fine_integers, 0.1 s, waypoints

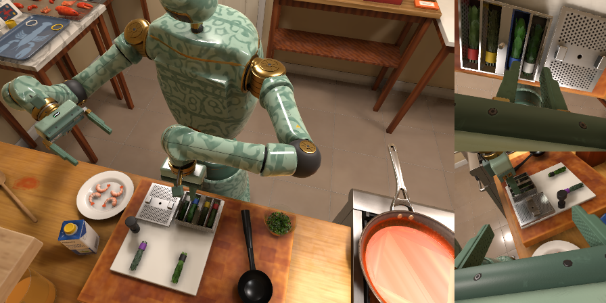R 512 -71 1160, 2 89 -46, 100 -3 -1, 110. L 463 179 1030, 10 2 -99, 22 -97 0, 29. Base. Camera 754 462 1740, -54 -28 -79, -47 88 1
51179,-7102,115956,-15775,-15305,-9510,11000,46260,17931,103008,-31094,-3546,-1665,2874,0,0,0

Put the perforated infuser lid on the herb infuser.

51173,-7125,115964,-15721,-15307,-9663,11000,46448,17375,104306,-31096,-3546,-1673,6874,13,-6,2
